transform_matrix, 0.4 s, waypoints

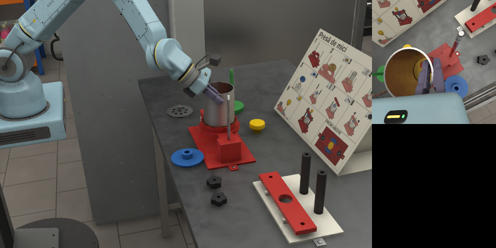R 627 -353 166, 69 -29 -66, -38 -92 0, 7. Base. Camera 301 -1507 736, 17 86 -47, 97 -22 -5
matrix: 0.611 -0.385 0.692 0.627 -0.255 -0.923 -0.288 -0.353 0.750 0.000 -0.662 0.166; gripper: 0.007
base: 0.000 0.000 0.000

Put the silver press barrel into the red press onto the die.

matrix: 0.609 -0.384 0.693 0.627 -0.256 -0.923 -0.287 -0.353 0.750 -0.003 -0.661 0.154; gripper: 0.000
